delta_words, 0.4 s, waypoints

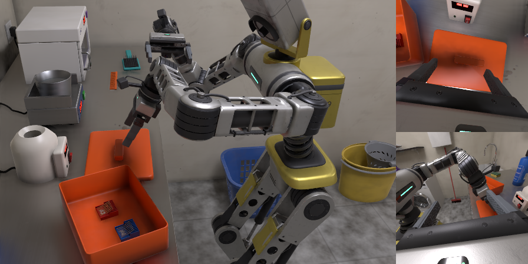R -75 439 1181, 16 19 -97, -98 -8 -17, 110. L -185 592 1003, -50 87 -8, -11 2 99, 110. Camera 691, 1 51 86, 100 -2 0

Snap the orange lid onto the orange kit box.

R right 0 L left 5 down 15 away 27 tipaway 2 ccw 2
